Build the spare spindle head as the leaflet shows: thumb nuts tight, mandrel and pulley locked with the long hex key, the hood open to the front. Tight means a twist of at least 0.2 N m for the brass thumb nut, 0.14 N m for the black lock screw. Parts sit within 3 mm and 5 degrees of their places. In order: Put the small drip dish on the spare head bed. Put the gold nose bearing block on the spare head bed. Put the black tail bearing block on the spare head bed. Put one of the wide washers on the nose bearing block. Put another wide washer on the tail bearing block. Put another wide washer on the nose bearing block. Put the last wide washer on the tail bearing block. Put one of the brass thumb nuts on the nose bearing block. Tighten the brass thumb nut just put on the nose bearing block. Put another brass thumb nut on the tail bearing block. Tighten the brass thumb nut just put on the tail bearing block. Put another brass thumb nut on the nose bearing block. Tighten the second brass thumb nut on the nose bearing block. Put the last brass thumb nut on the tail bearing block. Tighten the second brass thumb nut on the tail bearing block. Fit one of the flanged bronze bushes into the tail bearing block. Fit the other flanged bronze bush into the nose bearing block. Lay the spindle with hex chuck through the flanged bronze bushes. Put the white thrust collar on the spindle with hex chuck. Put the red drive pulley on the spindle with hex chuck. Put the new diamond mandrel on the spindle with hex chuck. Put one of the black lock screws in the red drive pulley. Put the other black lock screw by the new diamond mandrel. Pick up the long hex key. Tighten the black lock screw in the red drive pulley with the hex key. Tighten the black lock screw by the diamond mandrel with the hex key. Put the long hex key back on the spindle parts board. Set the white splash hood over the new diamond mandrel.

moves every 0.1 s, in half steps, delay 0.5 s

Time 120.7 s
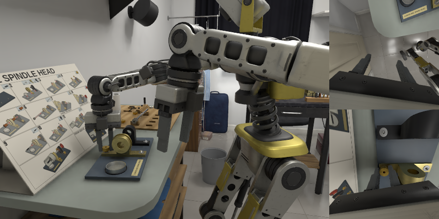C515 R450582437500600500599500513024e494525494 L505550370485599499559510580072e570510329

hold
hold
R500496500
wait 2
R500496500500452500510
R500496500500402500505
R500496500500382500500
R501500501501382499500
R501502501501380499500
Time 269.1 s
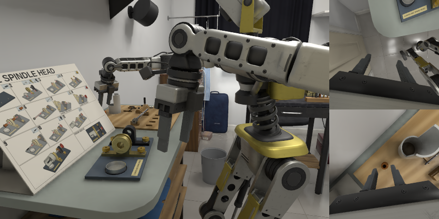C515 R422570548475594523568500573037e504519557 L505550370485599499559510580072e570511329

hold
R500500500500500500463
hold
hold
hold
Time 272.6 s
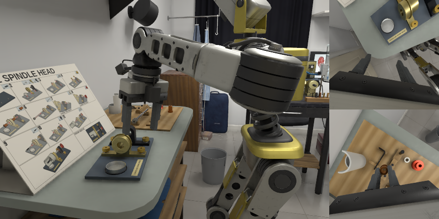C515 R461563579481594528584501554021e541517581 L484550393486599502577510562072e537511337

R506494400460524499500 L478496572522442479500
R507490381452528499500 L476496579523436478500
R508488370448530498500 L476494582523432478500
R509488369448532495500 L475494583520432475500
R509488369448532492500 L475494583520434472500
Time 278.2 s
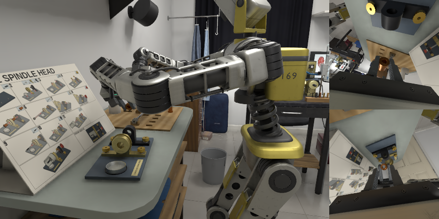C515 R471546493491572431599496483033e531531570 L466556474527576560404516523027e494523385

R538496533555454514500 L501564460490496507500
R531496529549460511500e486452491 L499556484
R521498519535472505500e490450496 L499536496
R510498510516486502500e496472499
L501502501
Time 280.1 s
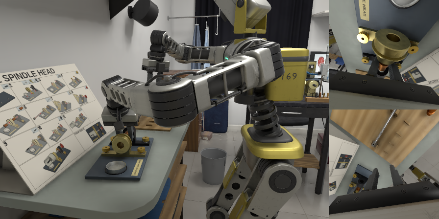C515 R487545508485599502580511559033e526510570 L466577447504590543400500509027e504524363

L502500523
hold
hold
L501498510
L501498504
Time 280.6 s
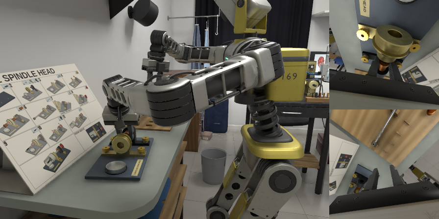C515 R487545508485599502580511559033e526510570 L466576448503591542400500508027e504524365

hold
hold
L500498506
hold
L500500500500500500500
hold
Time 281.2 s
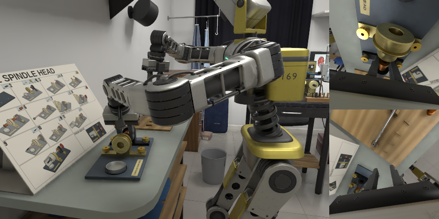C515 R487545508485599502580511559033e526510570 L466577449504591542400500508027e503524365

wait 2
L500500500500500500510
hold
L500498500
L499480493501502501500
L499456484501506501539
L500450486496526510500
L501460499487548518500
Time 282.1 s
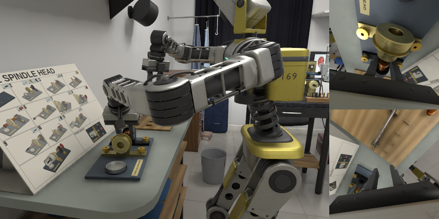C515 R487545508485599502580511559033e526510570 L466577449504591542400500508037e503524365

L503472509484562521500
L501480513483566522500
L501484513483568522500
L501484513484568521500
L501484513484568518500
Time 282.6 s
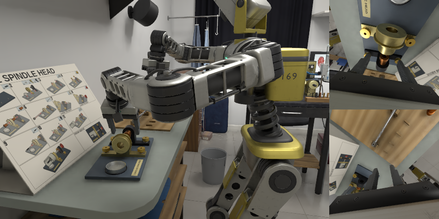C515 R487545508485599502580511559033e526510570 L466569446504591541401497516076e503521364

L501482513484568515500
L500482514483568514500
L500484514483568511500
L501490513483568508500
L500498511483566508500
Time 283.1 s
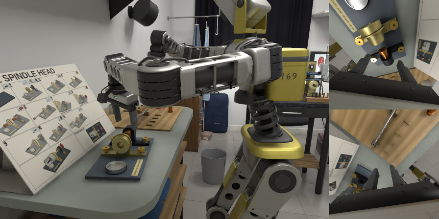C515 R487545508485599502580511559033e526510570 L466564449505597525425487565076e497516373

L500516508489546508500
L501536504496520504500
L501534501500506500500
hold
hold
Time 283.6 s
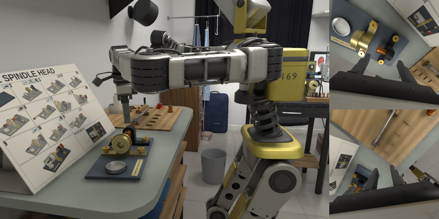C515 R487545508485599502580511559033e526510570 L467560453503600506487495599076e493512383

L500500500
hold
hold
hold
L499524499
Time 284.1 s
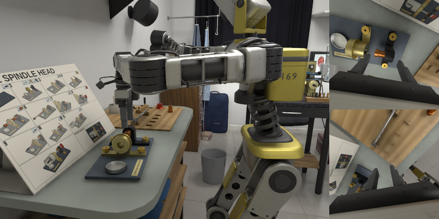C515 R487545508485599502580511559033e526510570 L467565454500600500509500600076e492513386

L499550499
L499558499
L500548500499500501482
L501528501
L500510503500500500481
L501508504
L501508501500498500484
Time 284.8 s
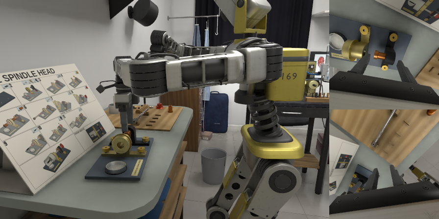C515 R487545508485599502580511559033e526510570 L466570454500600500508500600076e492516386

L501508504
L501508504501498499481
L501508504
L500508503
L501508501
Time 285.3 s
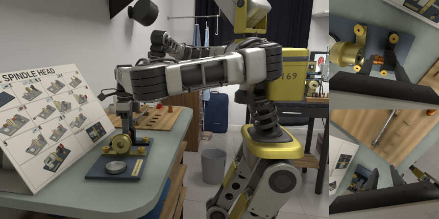C515 R487545508485599501580511559033e526510570 L466575455500600500509500600053e492518387

hold
hold
L501508501501500499500
hold
hold
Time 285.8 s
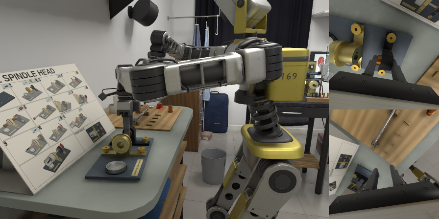C515 R487545508485599502580511559033e526510570 L467575457499600500508500600038e492518389

hold
hold
hold
L500500500500500500500
hold
hold
hold
hold
L499500501500500500513
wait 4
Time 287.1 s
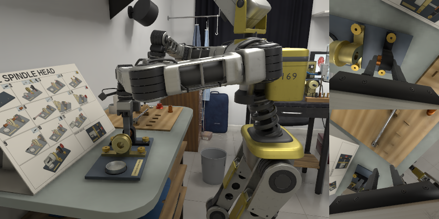C515 R487545508485599502580511559033e526510570 L467575457499600500508500600038e492518389

hold
R507508521501510499505e518494516
R516516546500518497500e538486533 L501496499
R523524572496528496500e563500553 L501472499
R527530591496536496500e575510558 L504448490501498499500
R531536601497540494500 L513442456501494501500
R532534602496540493500 L525448417501490504500
R534532601496540493500 L531458392501488507500
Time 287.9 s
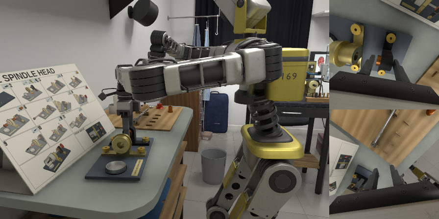C515 R488546509486599502582510557038e527509571 L466576457499600500508500600051e492518389

R532534602497540494500 L531468386501488507500
R532536602497540494500 L533472385501488507500
R531534601496540493500 L533472385501488507500
R532534599496540493500 L534472383501488507500
R530534594497538494500 L533474382500488506500
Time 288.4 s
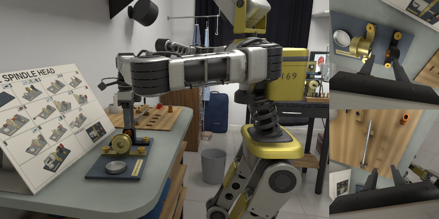C515 R495554533491600502596508528038e547511585 L469564448498600501504500600051e494513379

R520536567499526496500 L531474386501488504500
R509536536500512497500 L530474396501490504500
R504524513501504499500 L522482420501492504500
L515488446500494503500
L507494473
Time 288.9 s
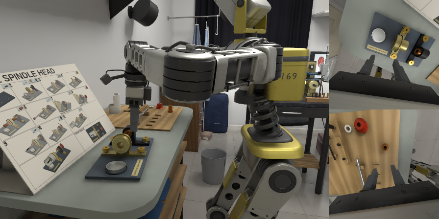C515 R504563560498600500600502491038e570512591 L478556417490599502493497600051e514510351

R499500499
hold
hold
R500500500
hold
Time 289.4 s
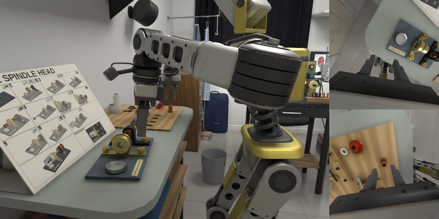C515 R507570570500600500598500478038e576512591 L485550393486599503485495599051e537509337

hold
R500520500
R500540497
R500550497
R500548500
R500536500
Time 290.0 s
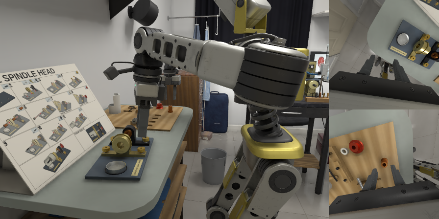C515 R507570570500600500598500478038e576512591 L485550392486599502485496599051e538509336

R500524500
R500512500
hold
hold
R500500500500500500462
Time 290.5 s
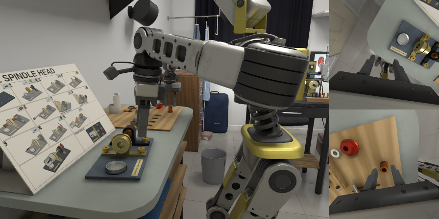C515 R507580569500600500598500478038e575513591 L485550392486599502485496599051e538509336

hold
hold
hold
hold
hold
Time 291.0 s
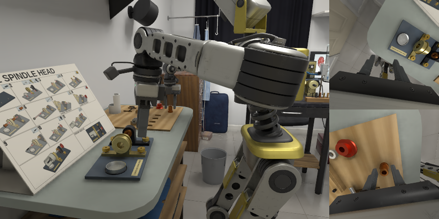C515 R507582569500600500598500478037e574514591 L485550392486599502485496599051e538509336

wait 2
R493482484494494503500 L491500531509486492492
R484464466489486505500 L479500565519470482500
R466462436479472512500e493498501 L470500596529458472500e419498540
R452470407469460516500e470504498 L466500614534450467500e417498550
R448474392466454519500 L461498624534446464500
R448472392464452521500 L460498625533446462500
R451472392464454524500 L463496625532448458500
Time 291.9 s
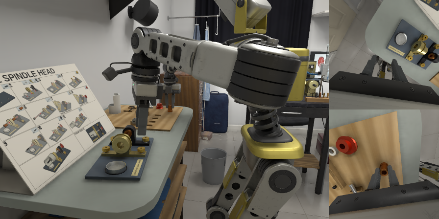C515 R506581568499600499598500480021e574514591 L485550394488599504481494598043e536509337

R449470393466456525500 L463496625530450454500
R448470392466456528500 L460496625526452449500
R449468393466458531500 L459494624523454447500
R451468395468462533500 L460494622522456445500
R451468395468464536500e444526474 L463494617522458448500
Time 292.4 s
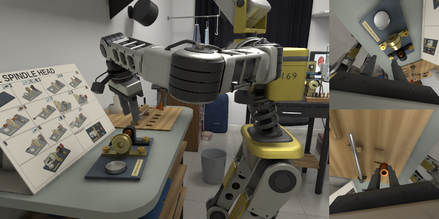C515 R493572542490594467597517517021e566515590 L474550428512593535432482571043e514510351

R449468393467466541500e445530469 L477504592516470462500
R449468396467466541500 L492512564509482480500
R452468399468468542500 L500510531504492493500
R456470406470472541500 L500506508
R466476425475478532500
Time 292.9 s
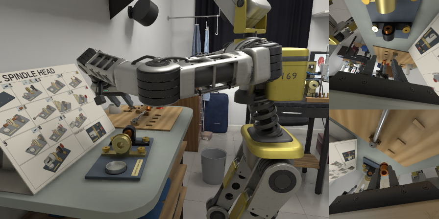C515 R480564513485576436576550541021e552522586 L464548461532571563407511535043e498516372

R477482447484484521500
R489490474491492511500
hold
hold
R500498500
